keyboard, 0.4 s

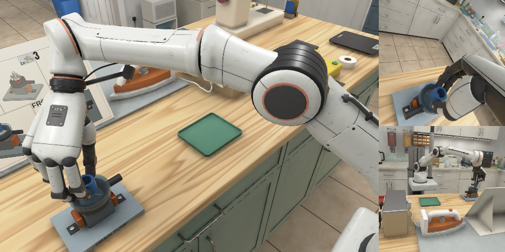R -233 488 412, -1 100 1, -13 0 -99, 32, tips 22 39 177, 34 94 178, 9 92 178, -14 57 94, -30 56 84. Base. Camera 617, -1 64 77, 100 2 0

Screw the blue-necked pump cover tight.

> e1 x19 thumb 2 24 -8 index -2 -11 -3 middle -1 -9 -4 ring 0 0 -5 little 1 0 -5
